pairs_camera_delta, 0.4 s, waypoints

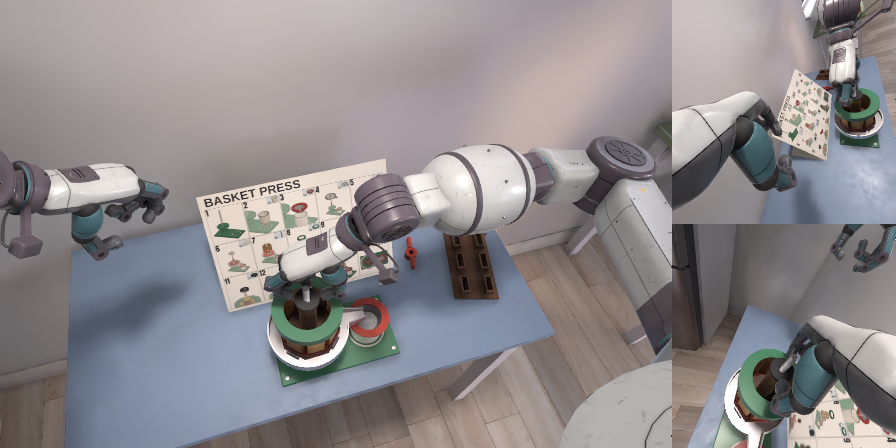R -54 133 828, -7 64 76, -100 -2 -7, 27, tips 24 25 134, 25 91 135, 8 54 90. L -317 13 704, -1 56 83, -63 65 -44, 23, tips 24 -28 133, 25 -88 135, 8 -54 93. Base. Camera 1018, 3 -56 -83

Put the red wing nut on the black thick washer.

R: position x=+1 y=-17 z=-25 thumb thumb_x=+0 thumb_y=+0 thumb_z=+0 index index_x=+0 index_y=+0 index_z=+0 middle middle_x=+0 middle_y=-1 middle_z=+2 | L: grip=+1 thumb thumb_x=+0 thumb_y=+0 thumb_z=+0 index index_x=+0 index_y=+0 index_z=+0 middle middle_x=+0 middle_y=+0 middle_z=+0 | base forward=+0 left=+0 turn_left=+0.0
